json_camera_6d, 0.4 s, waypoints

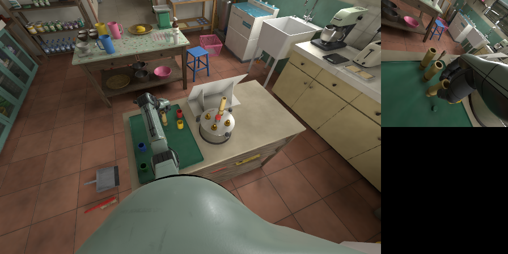R -192 -93 988, 0 59 81, 44 -73 53, 24, tips 20 33 149, 31 74 150, 8 77 150, -13 48 79. Base. Head -9 54. Camera 1653, 0 -59 -81
{"arm": {"position": [-0.192, -0.093, 0.988], "rotation": [-0.900, -0.352, 0.257, 0.436, -0.727, 0.530], "gripper": 0.024, "thumb": [0.020, 0.033, 0.149], "index": [0.031, 0.074, 0.150], "middle": [0.008, 0.077, 0.150], "ring": [-0.013, 0.048, 0.079]}, "base": [0.000, 0.000, 0.000], "head": [-0.164, 0.942]}

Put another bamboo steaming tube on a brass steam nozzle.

{"arm": {"position": [-0.192, -0.097, 0.982], "rotation": [-0.900, -0.352, 0.257, 0.436, -0.727, 0.530], "gripper": 0.007, "thumb": [0.023, 0.064, 0.138], "index": [0.028, 0.058, 0.145], "middle": [0.007, 0.061, 0.143], "ring": [-0.013, 0.048, 0.073]}, "base": [0.000, 0.000, 0.000], "head": [-0.162, 0.942]}
